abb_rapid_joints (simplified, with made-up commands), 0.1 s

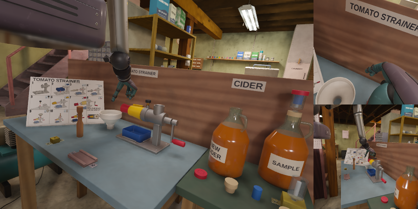R joints -26 64 -1 99 -3 -28 34, 572 279 946, 1 37 -93, 100 4 3, 96, tips 15 -12 123, 24 105 124, 6 106 125, -10 41 66, -22 39 60. Torso joints 901. Camera -37 -335 1110, 82 53 -21, 56 -82 9
MoveAbsJ [-26.2,64.0,-0.6,99.0,-3.3,-27.8,34.2], v10, fine, tool0;
g_MoveTo 96.0;
Set_thumb [14.9,-11.9,123.0];
Set_index [24.0,105.4,124.4];
Set_middle [6.3,106.2,125.1];
Set_ring [-9.9,40.6,66.3];
Set_little [-21.6,39.3,59.8];
Set_torso [901.3];

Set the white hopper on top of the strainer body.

MoveAbsJ [-39.4,71.0,-8.1,88.4,8.7,-19.4,31.4], v600, fine, tool0;
Set_thumb [14.8,-11.3,123.1];
Set_middle [6.2,106.4,125.1];
Set_ring [-9.9,40.6,66.4];
Set_little [-21.4,39.4,59.9];
